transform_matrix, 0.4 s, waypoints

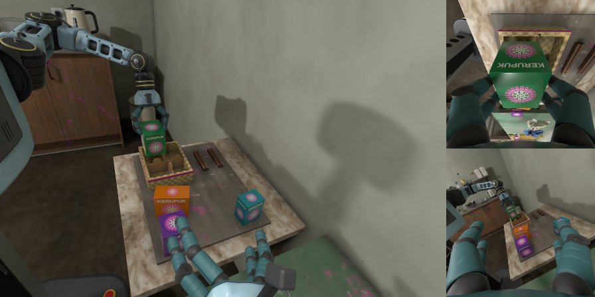R 503 -161 1055, -10 98 -16, 93 4 -36, 112, tips 19 -66 131, 19 66 131, -19 66 131, -19 -66 131. L 332 369 932, 11 -34 -93, 95 31 0, 65, tips 19 40 131, 19 -41 131, -19 -41 131, -19 41 131. Base. Camera 452 -352 1360, 16 80 -57, 99 -13 10
right matrix: 0.343 0.934 -0.099 0.503 0.186 0.036 0.982 -0.161 0.921 -0.355 -0.161 1.055; gripper: 0.112; thumb: 0.019 -0.066 0.131; index: 0.019 0.066 0.131; middle: -0.019 0.066 0.131; ring: -0.019 -0.066 0.131
left matrix: -0.285 0.952 0.111 0.332 0.889 0.305 -0.340 0.369 -0.358 0.002 -0.934 0.932; gripper: 0.065; thumb: 0.019 0.040 0.131; index: 0.019 -0.041 0.131; middle: -0.019 -0.041 0.131; ring: -0.019 0.041 0.131
base: 0.000 0.000 0.000

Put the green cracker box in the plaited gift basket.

right matrix: 0.342 0.934 -0.099 0.503 0.185 0.036 0.982 -0.161 0.921 -0.354 -0.160 1.055
left matrix: -0.278 0.955 0.107 0.332 0.892 0.297 -0.341 0.367 -0.358 0.000 -0.934 0.886; gripper: 0.050; thumb: 0.019 0.029 0.130; index: 0.019 -0.020 0.129; middle: -0.019 -0.020 0.128; ring: -0.019 0.021 0.129
